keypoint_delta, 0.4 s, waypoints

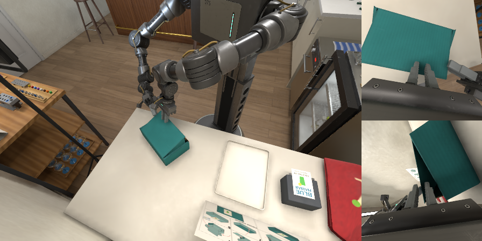R -206 735 594, 36 10 -93, 23 95 20, 17. L -144 710 542, -21 97 -16, -61 0 79, 16. Base. Camera 852, -7 80 59, 100 8 0

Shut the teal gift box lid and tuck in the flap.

R474496553499500499500500499 L505526503500499501501499501 B500500500
